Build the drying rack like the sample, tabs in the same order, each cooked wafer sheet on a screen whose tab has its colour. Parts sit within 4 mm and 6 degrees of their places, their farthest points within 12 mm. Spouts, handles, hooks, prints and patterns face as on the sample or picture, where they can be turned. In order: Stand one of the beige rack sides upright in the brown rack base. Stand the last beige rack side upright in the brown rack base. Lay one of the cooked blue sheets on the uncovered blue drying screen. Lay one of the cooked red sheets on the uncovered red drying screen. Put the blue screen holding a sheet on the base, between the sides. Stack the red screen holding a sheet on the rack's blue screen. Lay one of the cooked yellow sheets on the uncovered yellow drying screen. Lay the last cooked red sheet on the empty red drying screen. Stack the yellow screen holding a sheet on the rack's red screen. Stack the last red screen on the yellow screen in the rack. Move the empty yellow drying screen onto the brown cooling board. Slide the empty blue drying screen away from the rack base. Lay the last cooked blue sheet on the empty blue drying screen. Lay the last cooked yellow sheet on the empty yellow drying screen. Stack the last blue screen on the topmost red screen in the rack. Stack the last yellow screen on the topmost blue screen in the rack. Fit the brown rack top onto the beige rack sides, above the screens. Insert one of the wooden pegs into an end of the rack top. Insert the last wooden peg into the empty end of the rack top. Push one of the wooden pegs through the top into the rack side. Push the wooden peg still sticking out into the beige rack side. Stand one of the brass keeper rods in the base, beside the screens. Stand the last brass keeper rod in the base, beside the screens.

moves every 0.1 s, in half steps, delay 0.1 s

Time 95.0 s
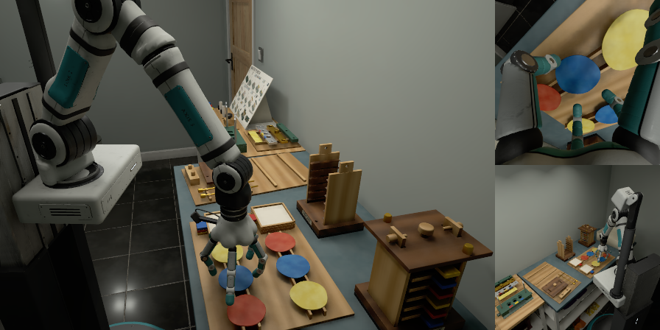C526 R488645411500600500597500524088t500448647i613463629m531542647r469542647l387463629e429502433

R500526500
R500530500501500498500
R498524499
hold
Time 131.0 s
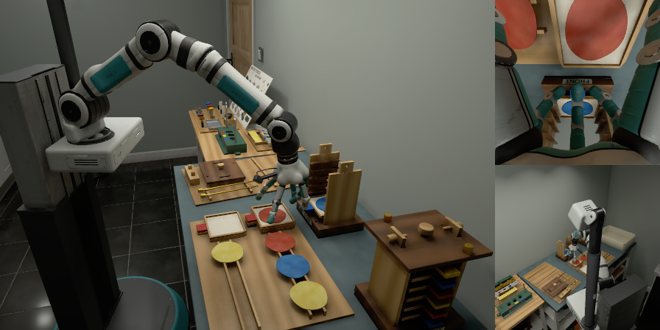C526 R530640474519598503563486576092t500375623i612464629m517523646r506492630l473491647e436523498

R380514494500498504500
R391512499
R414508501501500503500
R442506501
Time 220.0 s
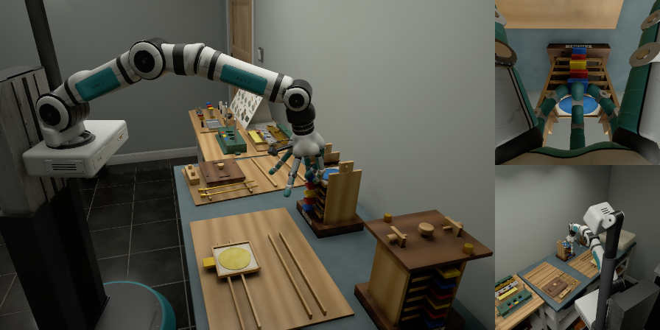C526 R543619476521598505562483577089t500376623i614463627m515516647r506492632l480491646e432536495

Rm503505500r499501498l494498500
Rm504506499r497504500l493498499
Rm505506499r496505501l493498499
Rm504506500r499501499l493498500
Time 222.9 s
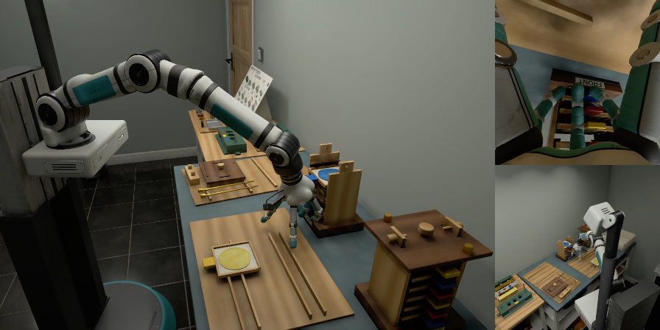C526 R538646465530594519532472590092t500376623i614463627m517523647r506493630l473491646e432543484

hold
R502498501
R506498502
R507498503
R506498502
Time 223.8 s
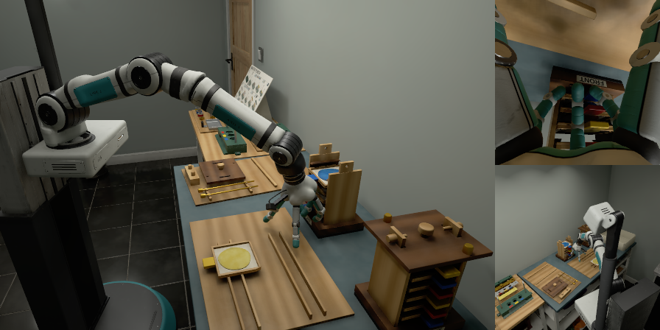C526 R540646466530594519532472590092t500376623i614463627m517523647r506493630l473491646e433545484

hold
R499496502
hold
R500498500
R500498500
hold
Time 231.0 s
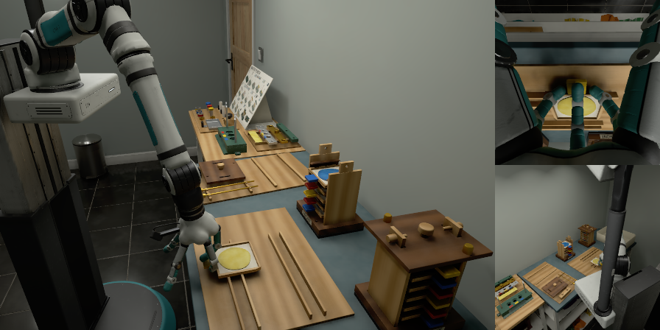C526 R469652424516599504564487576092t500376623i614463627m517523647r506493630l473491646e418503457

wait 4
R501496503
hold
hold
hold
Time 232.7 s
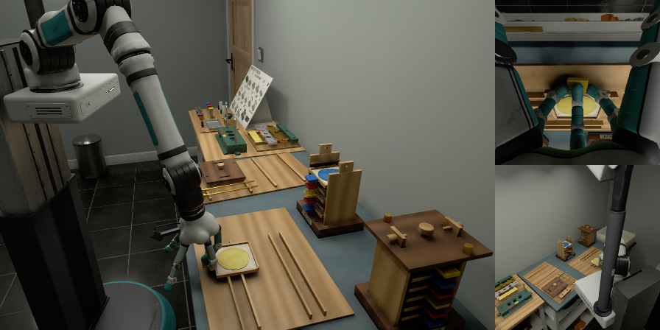C526 R469652425516599504564487576086t500376623i614463627m515516646r504494633l480491646e418503457

Rr500501500
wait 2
R497484501501500498500
R497470503502500494500
R497464503502500494500r500499501
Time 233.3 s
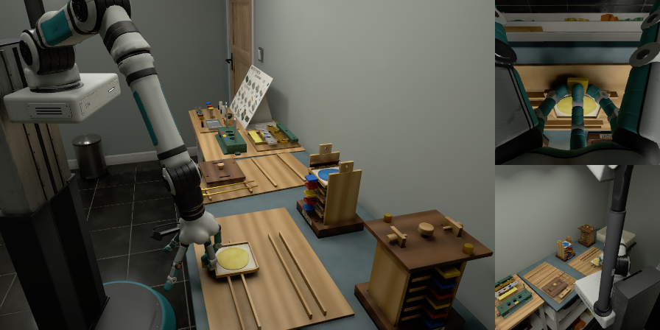C526 R469651425516599504564486576086t500376623i614463627m515516646r504495633l480491646e418503457

R497468501502500494500r499499501
R497480501r499499502
R497492501
hold
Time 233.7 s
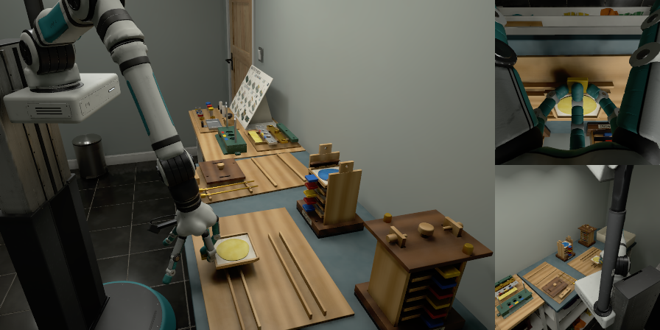C526 R469645425520598505563483576087t500376623i614463627m515516646r504494633l480491646e415498458

hold
R499492502499500502500
R500482504498500506500
R509470514497500507500
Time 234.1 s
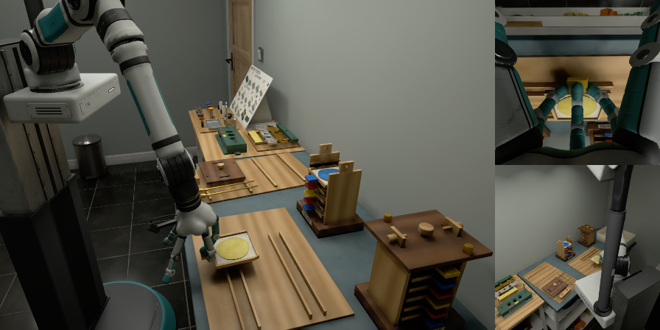C526 R469645425519598505563483576087t500376623i614463627m515516646r505493634l480491646e415497458

R520462525497500507500
R536458540498500506500
R546458552
R551456558
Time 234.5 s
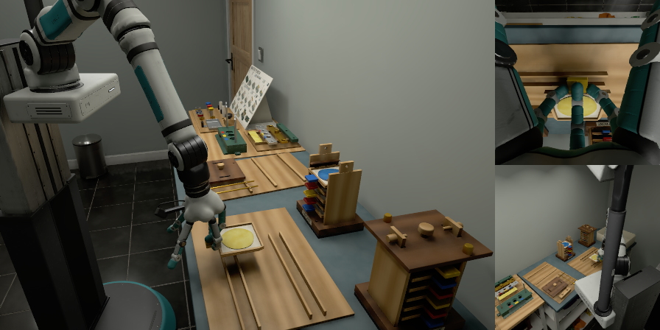C526 R474638430514599503564488576087t500376623i614463627m515516646r505493634l480491646e417493464

R548456559
R548456559500498500500
R548456559
R551456558
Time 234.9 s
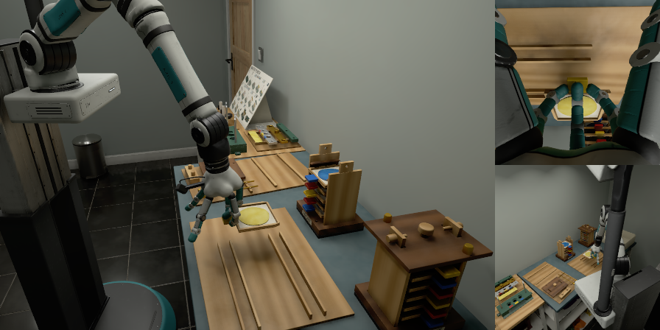C526 R485629442514599503564489576087t500376623i614463627m515516646r504493634l480491646e420488473

R551456556
R551456556
R549456557
R548456559
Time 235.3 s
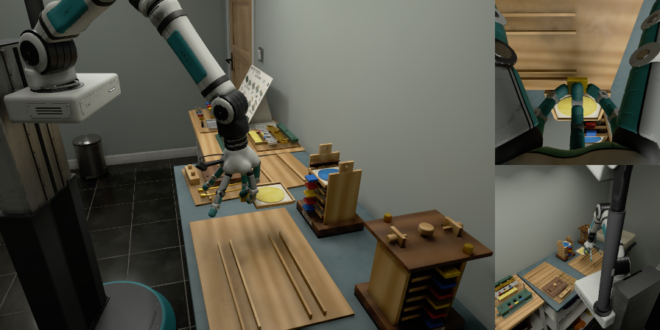C526 R496620455514599503564489576087t500376623i614463627m515516646r504493634l480491646e422484482

R547458557
R550470547
R551482535
R543494521
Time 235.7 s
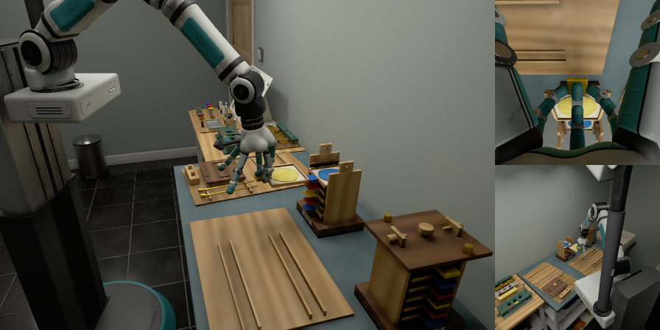C526 R507612467514599503564489576087t500376623i614463627m515516646r504493634l480491646e424483489

R532498510
R514500503
R503498499
hold
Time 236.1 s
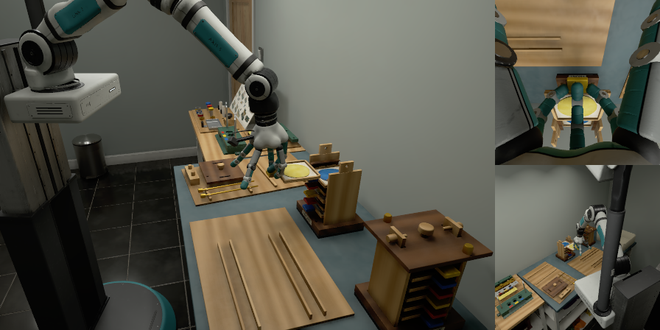C526 R514611470513599503564489576087t500376623i614463627m515516646r504493634l480491646e427487491

hold
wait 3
R496498499
hold
hold
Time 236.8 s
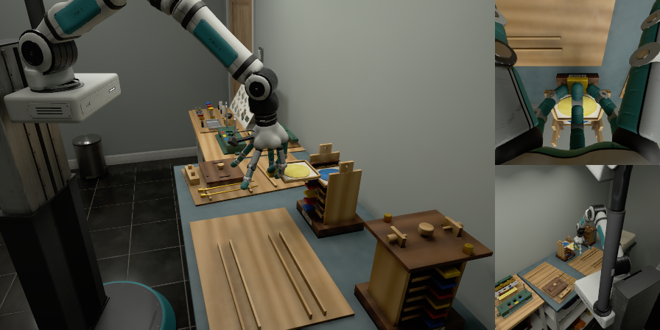C526 R514611470514599503564489576087t500376623i614463627m515516646r504493634l480491646e427487490

R498498499
hold
R504498501
R514496503
R521498506
R528498506
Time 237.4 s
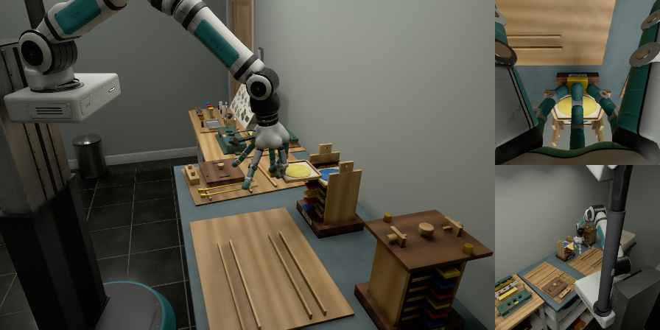C526 R516611470514599503564489576087t500376623i614463627m515516646r504493634l480491646e428488490

R531498508
R535498509
R541498511
R549498512
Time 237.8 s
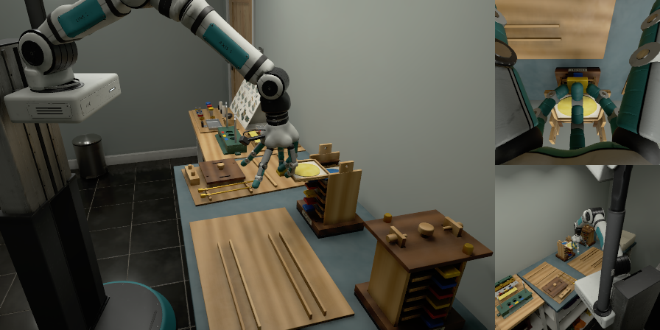C526 R523611472514599503564489576087t500376623i614463627m515516646r504493634l480491646e431493491

R557498513
R561498515
R554500515
R543500510
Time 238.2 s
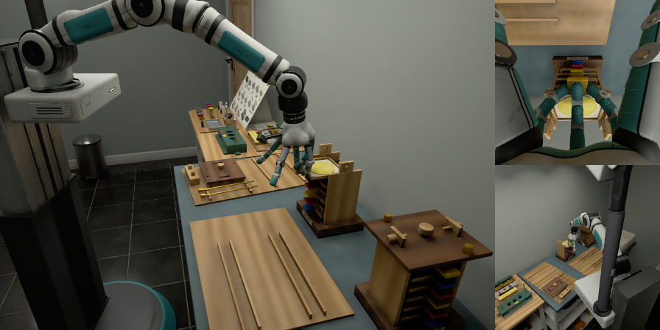C526 R535611475513599503564489576087t500376623i614463627m515516646r504493634l480491646e436505493

R528500506
R516502504
R507504503
hold
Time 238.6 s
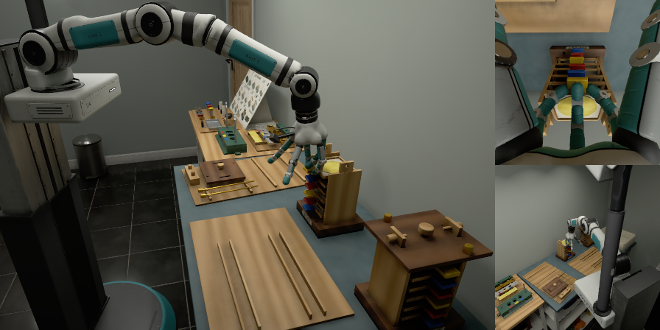C526 R542612477513599503564489576087t500376623i614463627m515516646r504493634l480491646e439515494

hold
hold
Rm503504499r501500496l495499500
Rm505506499r501501497l493498499
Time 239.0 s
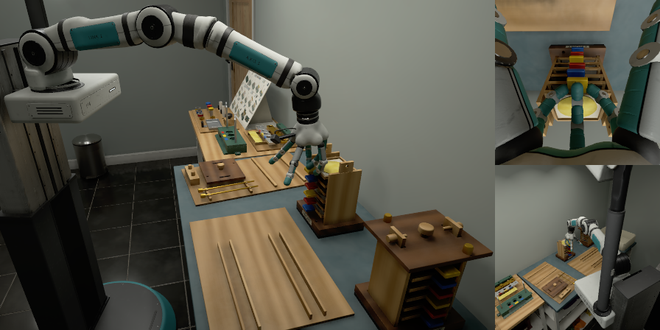C526 R543613477514599503564489576087t500376623i614463627m515516646r504493634l480491646e440516494

Rr501501497l493498499
Rm504507500r500499498l493498500
Rm501503501r500499499l497500501
Rm499500501l500500501
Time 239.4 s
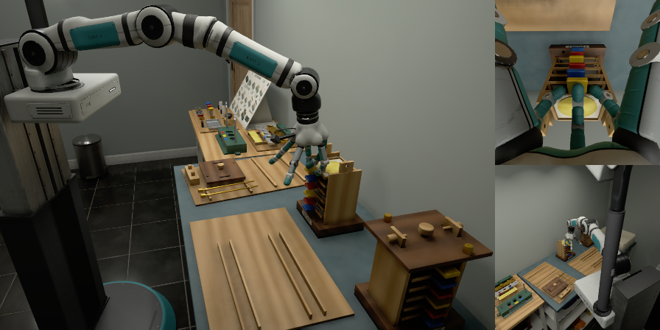C526 R543613477514599503564489576092t500376623i614463627m519522645r506493630l473489645e440516494

Rl502501501
hold
Rm499499500
Rm499500501l500501500
Rm498501501
hold
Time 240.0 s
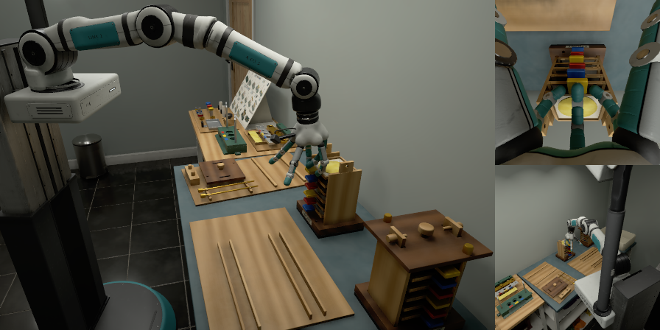C526 R543613477514599503564489576092t500376623i614463627m518522646r505493629l473490646e440516494

Rm499501500
hold
hold
R490494498
R482490495
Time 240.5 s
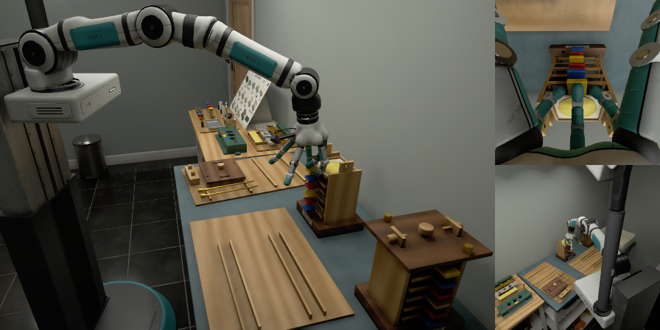C526 R543613477514599503564489576092t500376623i614463627m517523647r505493629l473491646e440516494

R472480494
R467472492
R471470493
R476478495
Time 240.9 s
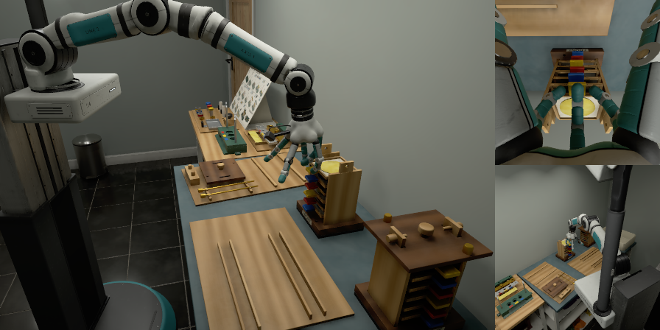C526 R538609476514599503564489576092t500376623i614463627m517523647r505493629l473491646e437507494

R486488497
hold
hold
hold
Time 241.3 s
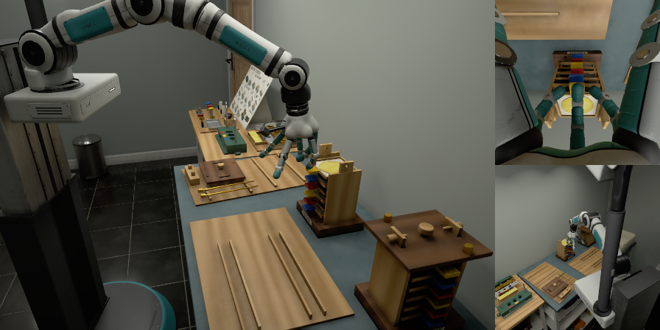C526 R535606475514599503564489576092t500376623i614463627m517523647r505493629l473491646e436502493

R496482499
R496464499
R498444499
R498438499
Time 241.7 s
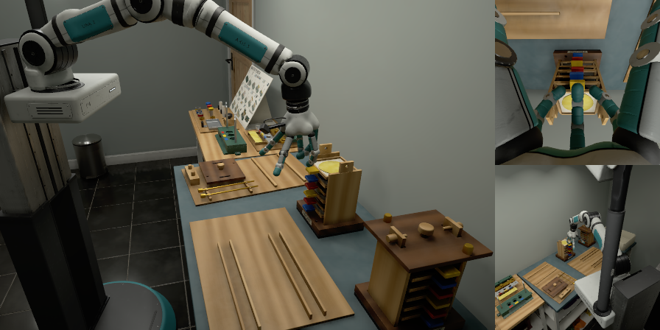C526 R535603475514599503564489576092t500376623i614463627m517523647r505493629l473491646e435500494

R498444499
R498460499
R498478499
hold
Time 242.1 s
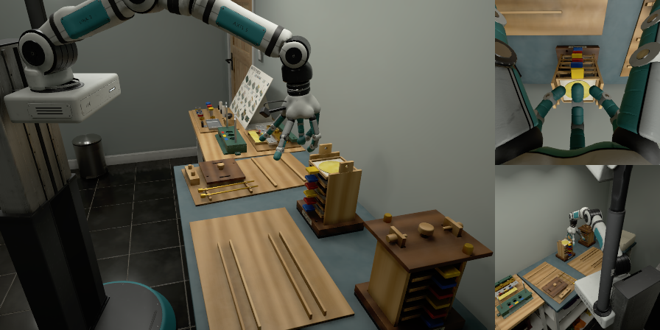C526 R535592475514599503564489576092t500376623i614463627m517523647r505493629l473491646e433495494

hold
hold
B501497500
B505490500
B511480500
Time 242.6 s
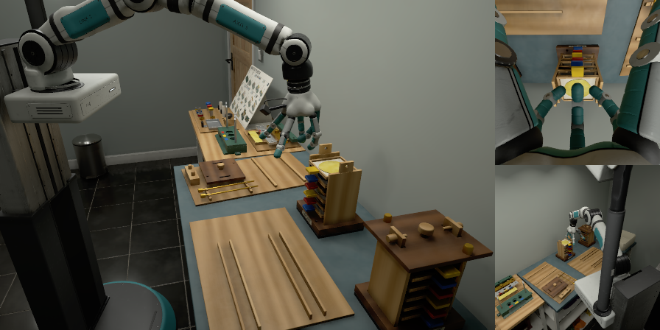C526 R535591475514599503564489576092t500376623i614463627m517523647r505493629l473491646e433495494

B517470501
B521460501
B525452501
B528447500
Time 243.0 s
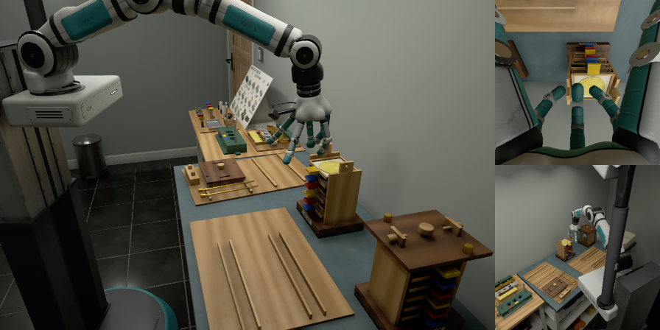C526 R542592463514599503564489576092t500376623i614463627m517523647r505493629l473491646e439496481

B530444500
B530442501
B530442501
B529444501
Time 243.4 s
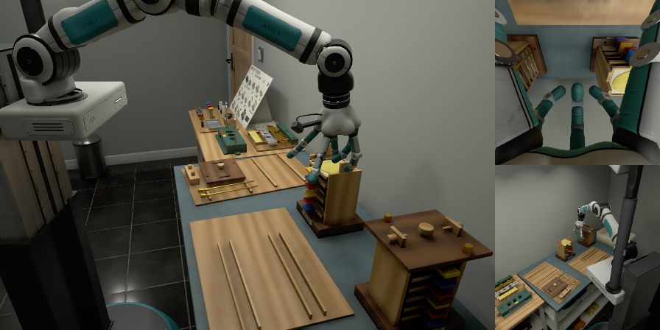C526 R553592439514599503563489576092t500376623i614463627m517523647r505493629l473491646e450495457

B527449500
B524455501
B519464500
B514473500
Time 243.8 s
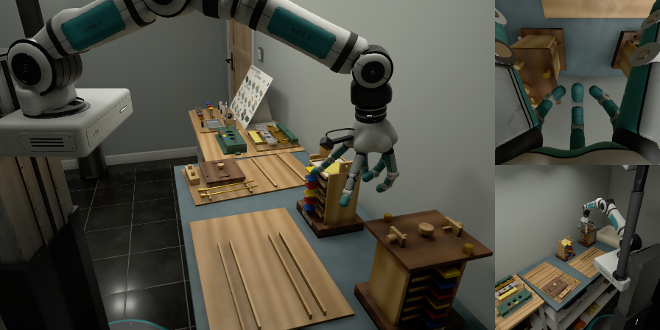C526 R564592416514599503563489577092t500376623i614463627m517523647r505493629l473491646e461495435

B509483500
B504492501
hold
hold
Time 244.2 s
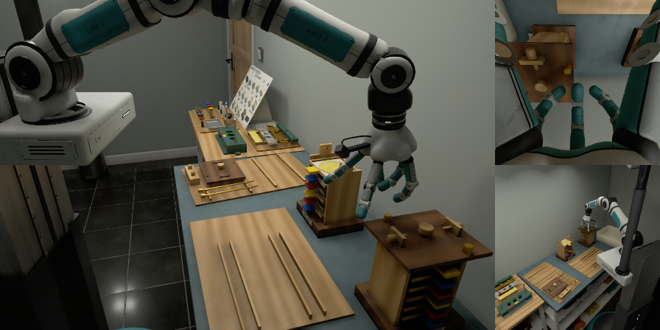C526 R568592408514599503563489577092t500376623i614463627m517523647r505493629l473491646e465494426

hold
hold
hold
hold
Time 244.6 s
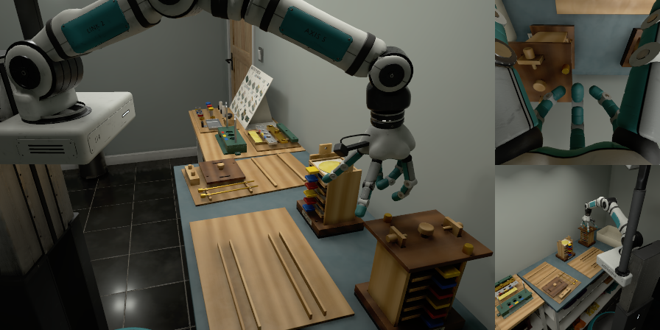C526 R568591409514599503563489577092t500376623i614463627m517523647r505493629l473491646e465495427

hold
hold
R488504519t500538523i498500502m499499500r478530517l434479497
R475510542t500541523l414473483
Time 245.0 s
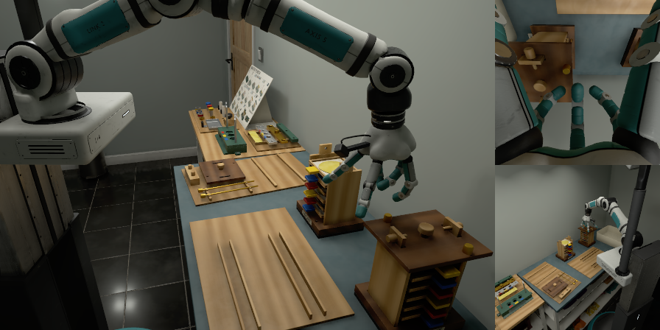C526 R568592408514599503563489577091t500377624i614463628m517523647r505493630l471490647e465495426

R458516570t500538517i499500501
R441520587501500503500t500520504
R425524595t500513501
R417526594501500503500t500511500
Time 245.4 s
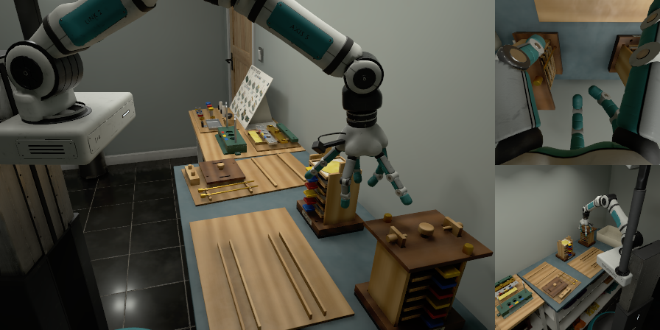C526 R560595422513599503563489577073t500420646i613463629m516522647r485521646l390465632e461486432

R408524589t500511500
R403524585501500503500t500511500
R406524588500500504500t500511500
R413526593t500511500
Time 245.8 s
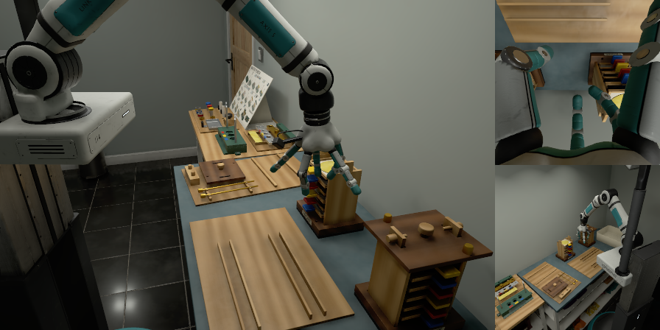C526 R538602443512599503564490577063t500436647i613463629m516522647r484522646l387464629e453475441

R423530599t500511500
R432532605501500503500t500511500
R439532609500500504500t500511500
R442534611t500511500
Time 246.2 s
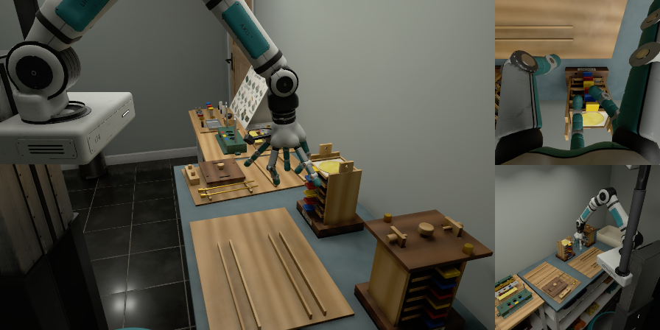C526 R524608463510599503564491576055t500448647i613463629m516522647r484522646l387464629e449470452

R439534609499500502500t500511500
R434532605499500502500t500511500
R428532603501498503500t500511500
R421532598501498503500t500509500
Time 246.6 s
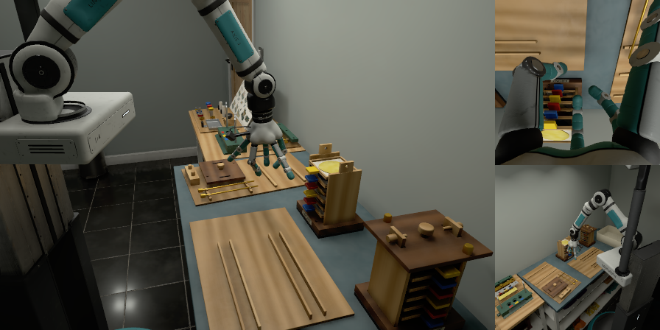C526 R509616489508600502564493577045t500463647i613463629m516522647r484522646l387464629e447471465

R415532592t500507497i499501501m496495497r504494497l501500501
R409530587501498503500t500501500i500501500m500501500r500500501l500500499
R406530584t500502501i500500499r499501501
R409530585t500508498i499500501m497495498r503496498l501500501
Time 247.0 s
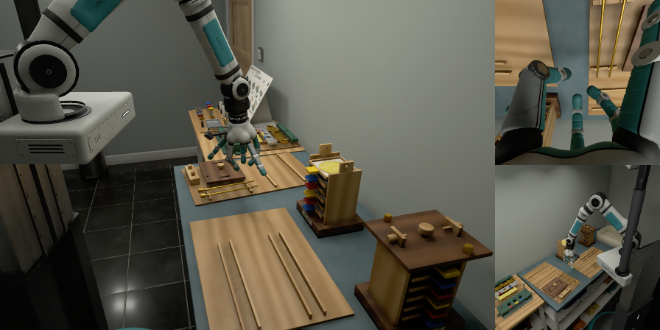C526 R490624509507600502563494577037t500470646i612464630m515520646r485520646l388464630e443473478

R421534594499498502500t500500501i501499499m501501500r499501500l498499498
R439538603t500501500m500499500r501500500
R461540613501498503500t500497502m503504502r498503502l497499497
R478538618
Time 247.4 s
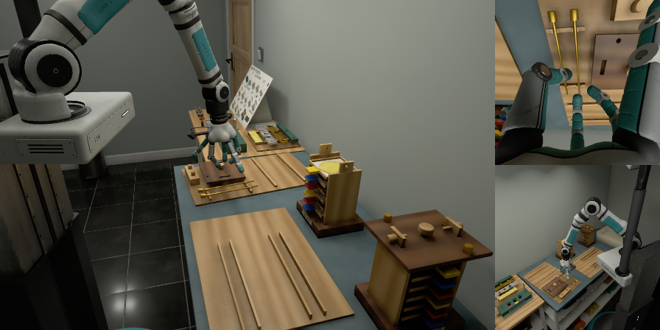C526 R475632530506600501562496578036t500473646i612464630m515520646r485521646l389464631e437478492

R484536614i502499498
R484532603
R484524580502498501500
R486516553i501500499
